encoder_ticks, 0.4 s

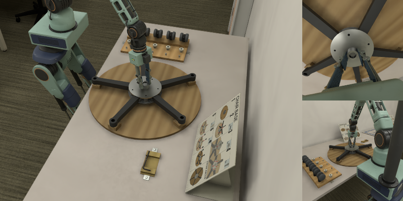R joints 21 38 1 104 -5 28 15, 535 -193 82, 15 -9 -98, 51 86 0, 38. Torso joints 388. Base. Camera 848 -1335 1116, -17 69 -70, 97 25 1
2287,2482,2062,3230,1987,2367,2221,38,388,0,0,2048

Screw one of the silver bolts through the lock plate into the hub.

2286,2479,2062,3233,1987,2368,2221,55,388,0,0,2048
